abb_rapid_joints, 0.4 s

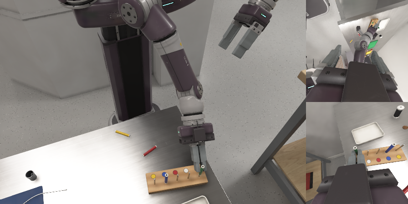R joints -30 64 68 17 -108 37 142, 591 -29 62, 79 -21 -58, -25 -97 1, 8. L joints 22 26 16 124 69 44 -20, 383 164 278, 18 -63 -76, 87 -26 42, 94. Torso joints 892. Camera 797 -262 712, -58 25 -78, 40 91 -1
T_ROB_R: MoveAbsJ [-30.2,63.6,67.5,17.2,-107.6,37.4,141.5], vmax, fine, tool0;
T_ROB_R: g_MoveTo 7.8;
T_ROB_L: MoveAbsJ [21.9,26.3,15.7,123.6,68.7,44.0,-19.7], vmax, fine, tool0;
T_ROB_L: g_MoveTo 94.0;
Set_torso [891.6];

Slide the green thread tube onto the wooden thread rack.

T_ROB_R: MoveAbsJ [-30.1,69.0,64.7,14.8,-108.3,37.3,142.1], vmax, fine, tool0;
T_ROB_R: g_MoveTo 0.0;
T_ROB_L: MoveAbsJ [22.0,26.4,15.7,123.6,68.8,44.0,-19.8], vmax, fine, tool0;
